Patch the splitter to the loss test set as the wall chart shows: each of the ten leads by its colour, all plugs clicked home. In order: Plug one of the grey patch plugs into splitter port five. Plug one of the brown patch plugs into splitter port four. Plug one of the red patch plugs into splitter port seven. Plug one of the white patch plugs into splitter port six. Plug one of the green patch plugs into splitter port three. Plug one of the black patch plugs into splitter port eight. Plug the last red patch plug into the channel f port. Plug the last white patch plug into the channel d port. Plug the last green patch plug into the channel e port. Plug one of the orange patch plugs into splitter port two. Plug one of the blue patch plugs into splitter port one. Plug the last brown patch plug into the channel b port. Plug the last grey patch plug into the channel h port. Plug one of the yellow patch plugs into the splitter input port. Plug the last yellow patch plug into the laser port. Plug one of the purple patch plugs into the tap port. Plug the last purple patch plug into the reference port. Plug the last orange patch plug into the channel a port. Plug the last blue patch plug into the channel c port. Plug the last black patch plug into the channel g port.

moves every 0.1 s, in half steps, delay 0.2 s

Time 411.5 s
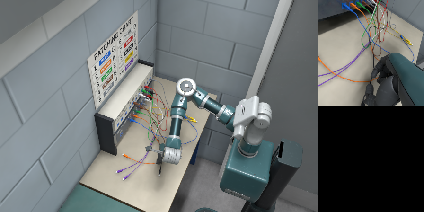C546 R515820463475597502522503597006t517532607i518562608m507544574r490540566l479539559e543739505

R573496537492568493500e535488540
R571496541491568495500e545502553
R566498542492568498500
R560498543494568499500
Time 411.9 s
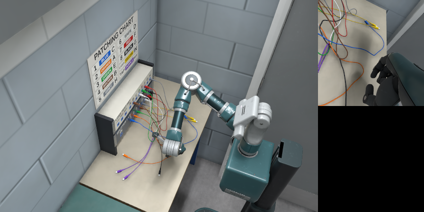C546 R533819473483598508570506571006t517532607i518562608m507544574r490540566l479539559e552734514

R555498545494568499500
R551498547495568501500
R546500551496568502500e590522564
R543500552499566502500
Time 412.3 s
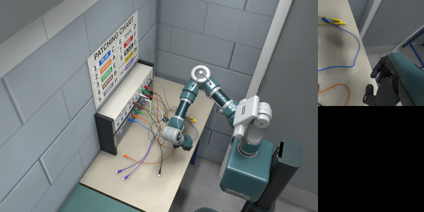C546 R545819483487599511595509528006t517532607i518562608m507544574r490540566l479539559e567736528

R541500553499566502500
R538500553501568503500
R537500555501568503500
R533500557502566501500
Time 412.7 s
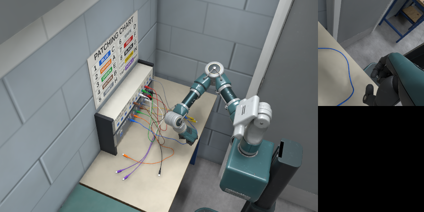C546 R553819495492599515597511479006t517532607i518562608m507544574r490540566l479539559e587740539

R530502558503566499500
R527504560503568499500e589518512
R523506563504568498500
R518506567503566495500e572532504
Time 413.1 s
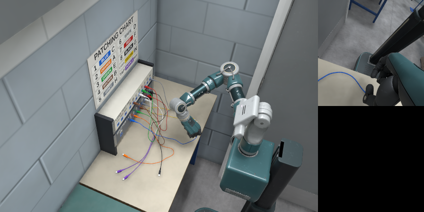C546 R560819506500598518579512440006t517532607i518562608m507544574r490540566l479539559e603744543

R514510569501566494500
R510512572500566493500
R505514573497566489500
R502518574496566488500
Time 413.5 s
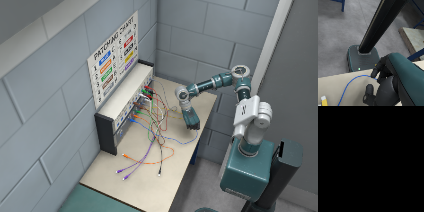C546 R564821523514598515535510407006t517532607i518562608m507544574r490540566l479539559e621750543

R499522574492566486500
R495526574490564485500
R491532569487556483500
R489534561484548483500
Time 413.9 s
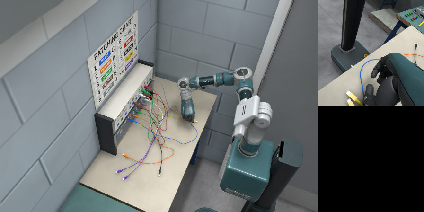C546 R564825537527596501494503400006t517532607i518562608m507544574r490540566l479539559e623752543

R489528545486538489500
R492520528490526494500
R497508512495512497500
hold
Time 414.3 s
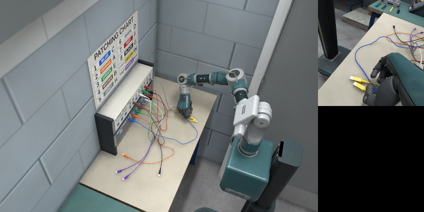C546 R562832549535591479460495409006t517532607i518562608m507544574r490540566l479539559e614756544

hold
hold
hold
hold
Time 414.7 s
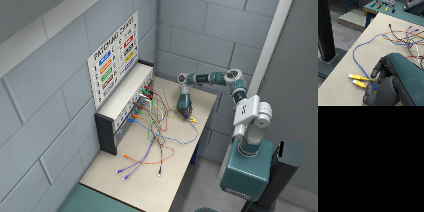C546 R562833549535591478458494409006t517532607i518562608m507544574r490540566l479539559e613756544

R502498497
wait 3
R503498499502500501500t500494501i499506500
R503498502t499489500i498511500
R504496505503500502500t498485501i498515501
R504496505505500503500t498488501
